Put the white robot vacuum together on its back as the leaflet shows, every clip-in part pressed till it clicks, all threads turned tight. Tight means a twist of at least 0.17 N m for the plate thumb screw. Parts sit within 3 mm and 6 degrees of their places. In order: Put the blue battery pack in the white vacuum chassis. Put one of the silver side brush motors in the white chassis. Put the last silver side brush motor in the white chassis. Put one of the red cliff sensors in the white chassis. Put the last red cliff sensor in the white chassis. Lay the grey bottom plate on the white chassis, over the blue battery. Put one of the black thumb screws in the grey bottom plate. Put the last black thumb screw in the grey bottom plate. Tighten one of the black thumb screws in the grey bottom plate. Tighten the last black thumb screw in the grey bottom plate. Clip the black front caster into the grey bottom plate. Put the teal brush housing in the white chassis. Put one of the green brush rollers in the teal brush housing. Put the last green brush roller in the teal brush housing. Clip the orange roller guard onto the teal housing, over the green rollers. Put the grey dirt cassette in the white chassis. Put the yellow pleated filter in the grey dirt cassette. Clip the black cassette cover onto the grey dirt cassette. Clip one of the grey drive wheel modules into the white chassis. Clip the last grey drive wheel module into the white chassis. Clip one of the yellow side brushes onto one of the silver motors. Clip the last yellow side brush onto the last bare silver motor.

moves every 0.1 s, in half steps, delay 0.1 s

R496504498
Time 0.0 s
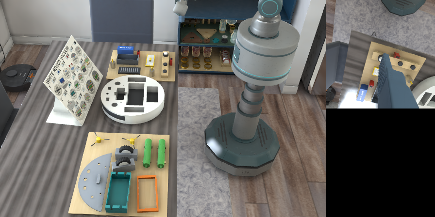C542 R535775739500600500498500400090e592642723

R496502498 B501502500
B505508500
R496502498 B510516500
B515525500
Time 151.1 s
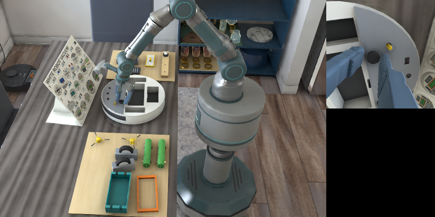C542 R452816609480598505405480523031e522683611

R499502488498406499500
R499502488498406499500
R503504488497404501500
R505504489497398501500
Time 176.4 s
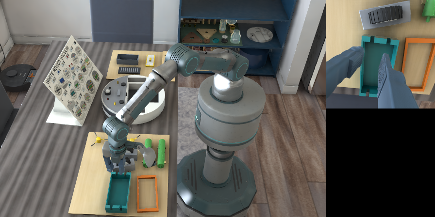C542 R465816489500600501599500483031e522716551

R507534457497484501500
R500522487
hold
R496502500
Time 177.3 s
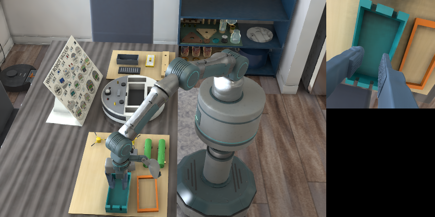C542 R467822478500600500600500497031e522725545

R496548498
R500542500
R500526500500502500510
R502512501
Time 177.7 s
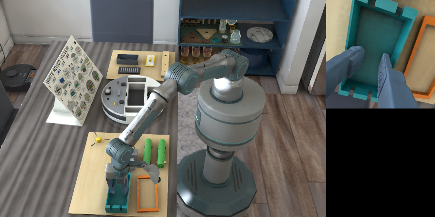C542 R467831478500600500600500497031e522730543

R502506501500500500514
hold
R500502500500500500505
hold
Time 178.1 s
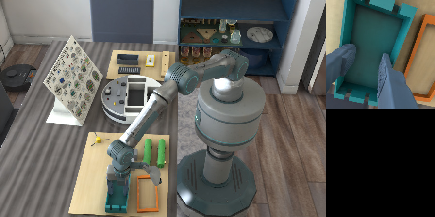C542 R468832478500600500600500497045e522729543

R500502500
hold
hold
hold
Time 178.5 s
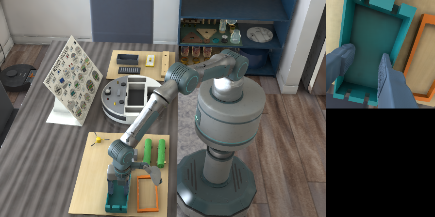C542 R469832478500600500600500496046e522729543

R496490500
R496472500
R496444500
R497424501
R498422508
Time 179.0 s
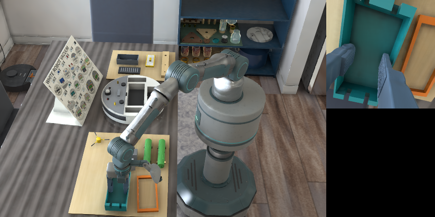C542 R469824478500600500600500496046e523724544

R500432520
R500450553
R501462589
R503476618501498498500
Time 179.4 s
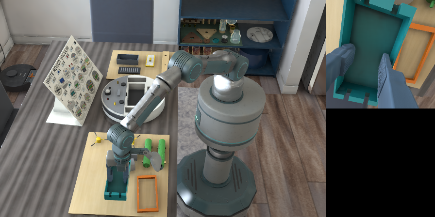C542 R469812485499600500600501496046e525711552

R506486630
R507496633501498498500
R506500635
R506502635
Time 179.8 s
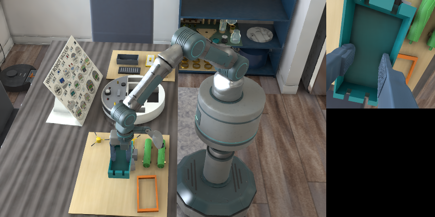C542 R471809511500600499600500498046e528695566

R506502635
R506502635503498499500
R506502635
R506502635
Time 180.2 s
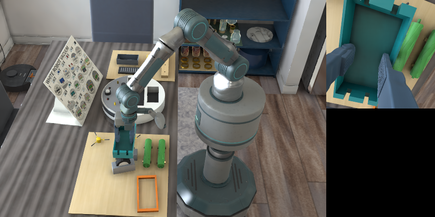C542 R472809534500600499600500498046e529687577

R506502635
R503502636
R503502636503498499500
R503502636
